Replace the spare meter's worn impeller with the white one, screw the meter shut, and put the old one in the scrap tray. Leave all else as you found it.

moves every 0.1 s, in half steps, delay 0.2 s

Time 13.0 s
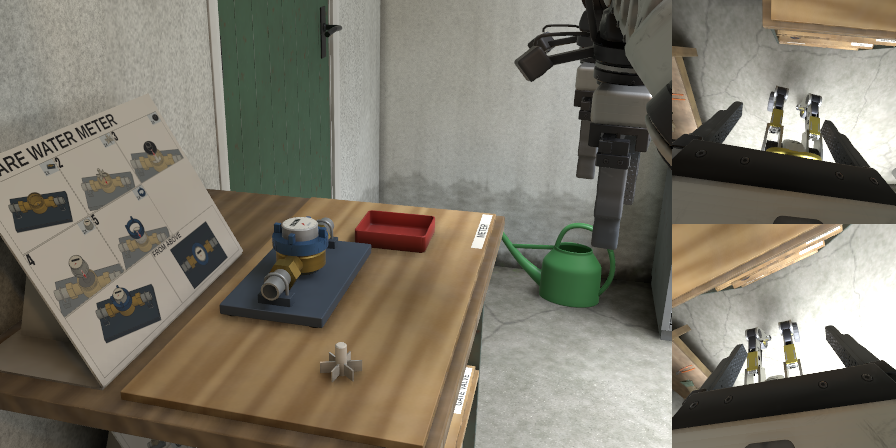C522 R584577491500600500544500590110e641533535 L566569420500600500544500590110e555526349

hold
B504500505
B514500518
B527501535
R494502500 L496502500 B538502550
L496502498 B545502560
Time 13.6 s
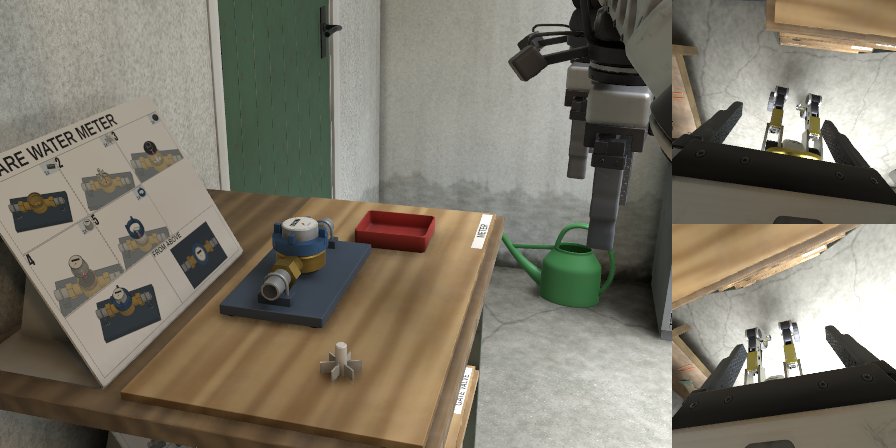C522 R578577491500600500540500591110e636533536 L563568418500600500540500591110e555526348

B549503565
B549503564
B544502558
B535502547
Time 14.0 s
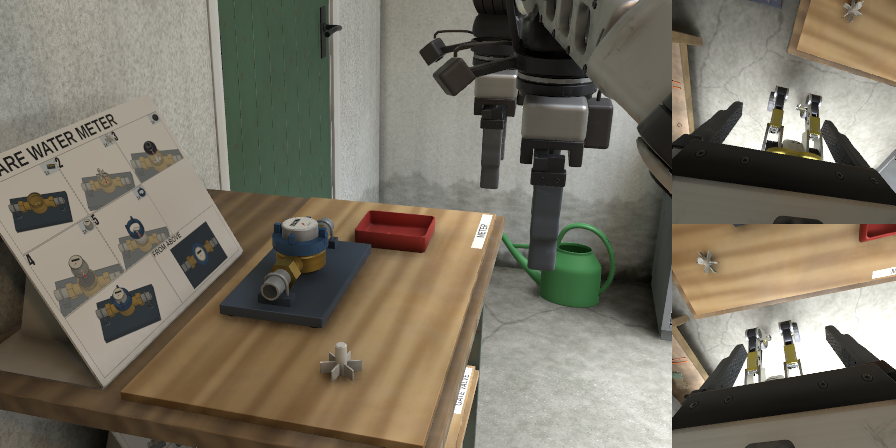C522 R546577483500600500523500597110e598533538 L544569409500600500523500597110e550526339

B523501532
B510500515
R504498502 L504498502
hold
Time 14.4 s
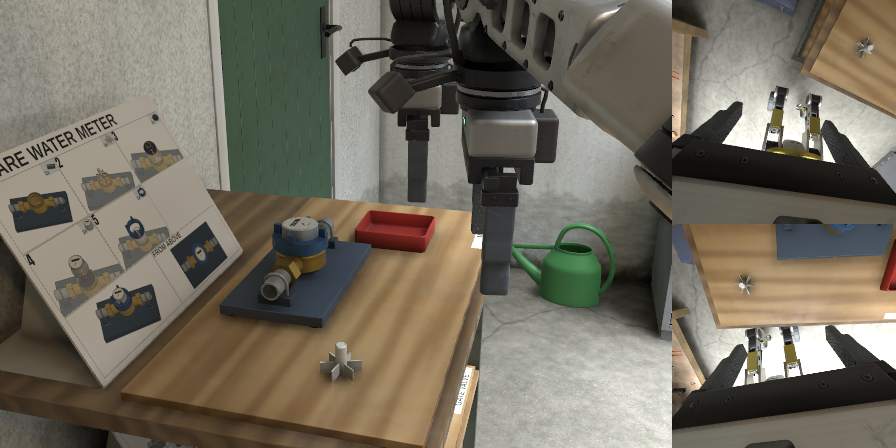C522 R526577474500600500510500599110e565533535 L533569400500600500510500599110e548526331

hold
hold
hold
hold
R492500508500542500500
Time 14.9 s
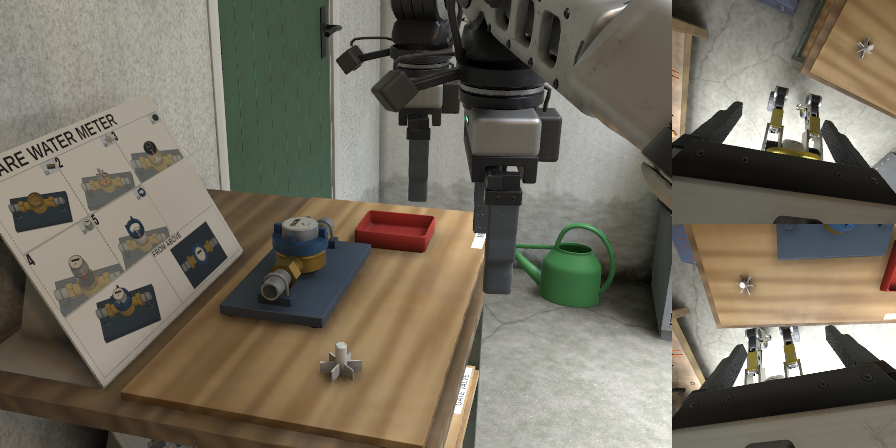C522 R526577474500600500510500599110e565533535 L534569400500600500510500599110e548526331

R484502518500584500500
R477502526500600500500e512490504
R473504529500600500500e512488502
R471506531500600500500e510494504
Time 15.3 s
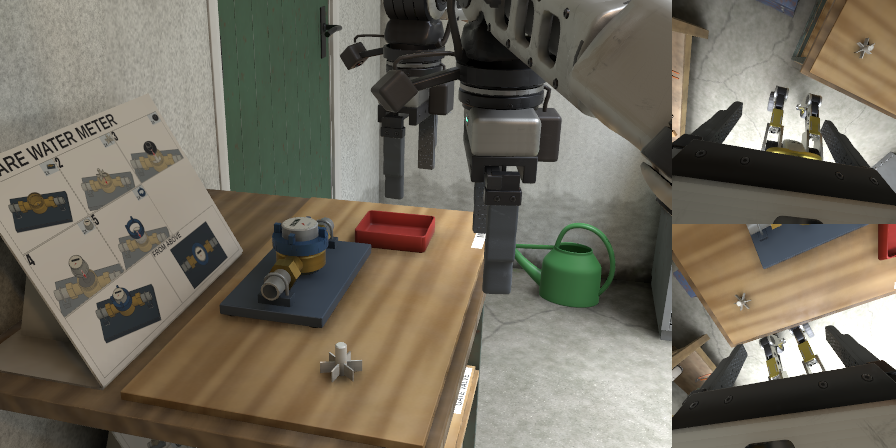C522 R524577477500600500549500587110e565533535 L534569400500600500510500599110e548526331

R471508535500600500500e508496504
R469510535500600500500e506496502
R469510533500600500500e504496500
R469512533500600500500e502496498
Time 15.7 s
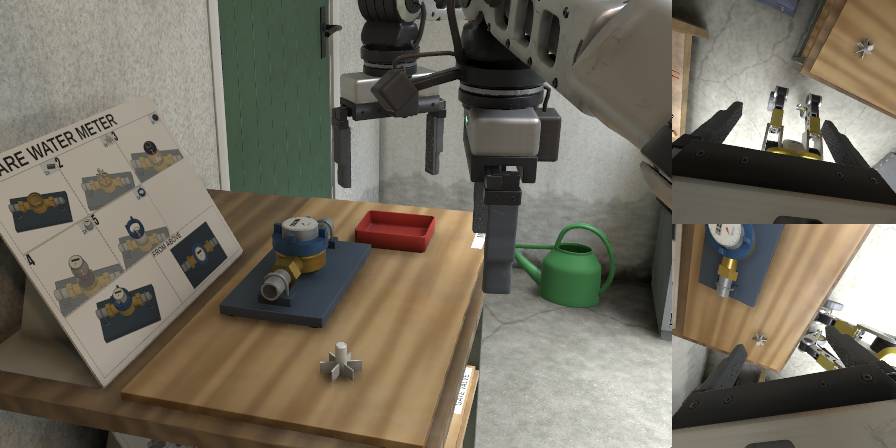C522 R518579484500600500596500529110e567531536 L534569400500600500510500599110e548526331

R469512533502600500500e502496498
R469512533502600500500e500496498
R469514533500600502500e500496498
R471514533500598502500
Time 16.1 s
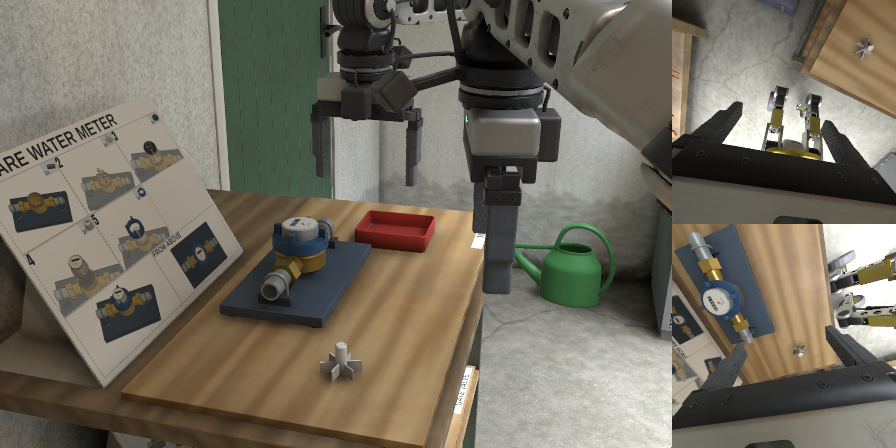C522 R512581491501600500593499463110e568530535 L534569400500600500510500599110e548527331

R471514533500598500500
R469514533500600500500
R469516531502600500500e492494490
R471516531502600500500e488502492
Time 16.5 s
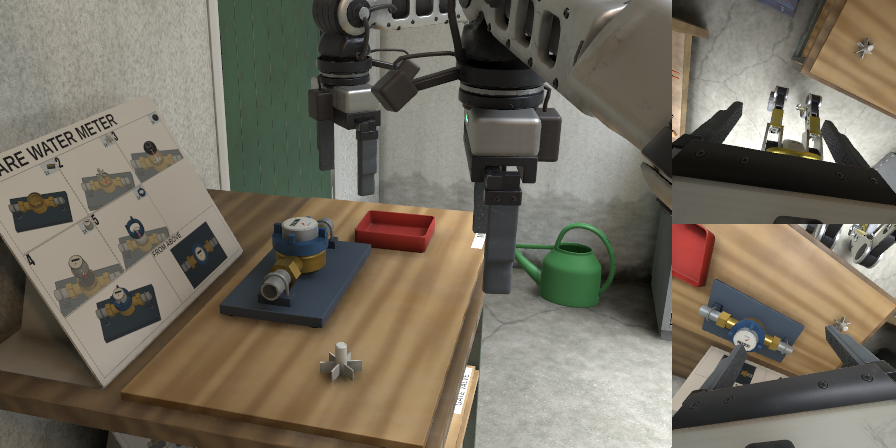C522 R504584499500600499533499406110e567530535 L534569400500600500510500599110e548526331

R471516533500600500500e488514498
R471518533500600500500
R471518531500600500500e484518498
R471520529500600500500e484520500
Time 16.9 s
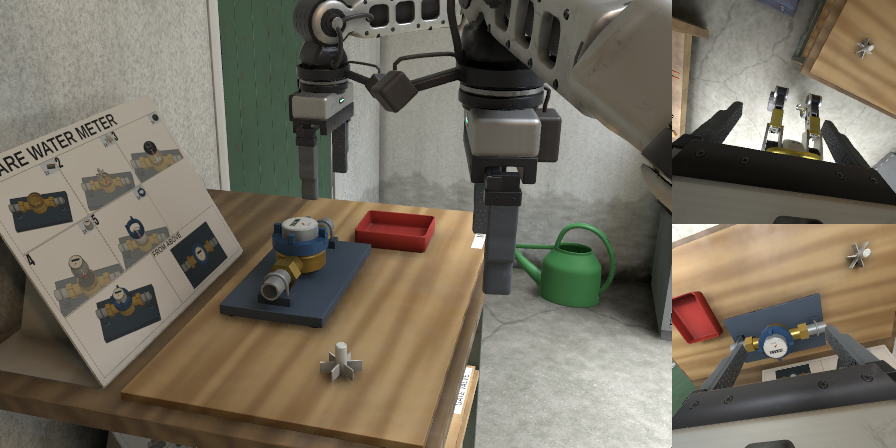C522 R498588506500600500458500409110e565531533 L534569400500600500510500599110e548527331

R473524531500600500500
R475528527502598500500e484518496
R477532526502598500500e484524498
R482534520500600500500e488516496
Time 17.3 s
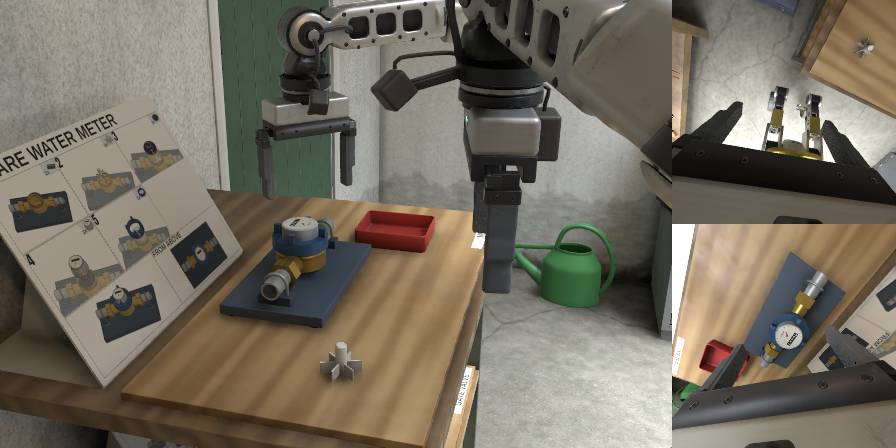C522 R491593513500600499407500463110e561535532 L534569400500600500510500599110e548526331

R488536514500600500500e490520500
R494532508500600500500e494520504
R496528506500594500500
R498518502500558500500
